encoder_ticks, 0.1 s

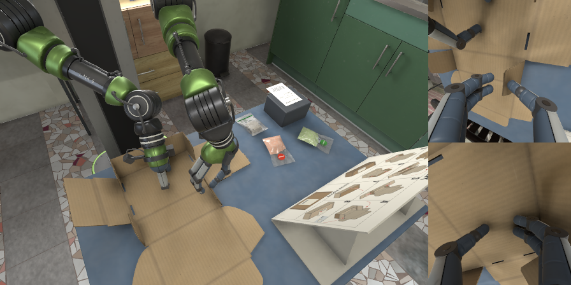R joints -38 6 66 -39 -51 -104, 460 15 18, 2 8 -100, -95 30 1, 40, tips 0 -26 143, 12 31 144, -12 30 146. L joints -14 17 63 -20 -78 -73, 572 88 77, 11 -37 -92, 7 93 -37, 23, tips 0 22 147, 12 -18 146, -12 -18 147. Torso joints 788. Base. Camera 852 -83 640, -53 36 -77, 53 85 3
1618,2117,2800,1605,1466,869,40,0,-26,143,12,31,144,-12,30,146,1890,2244,2766,1823,1160,1221,23,0,22,147,12,-18,146,-12,-18,147,788,0,0,2048

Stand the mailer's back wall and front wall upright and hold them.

1619,2121,2770,1587,1490,898,48,0,-33,145,12,33,147,-12,32,146,1881,2284,2698,1726,1138,1254,21,0,20,146,12,-19,146,-12,-18,147,787,0,0,2048
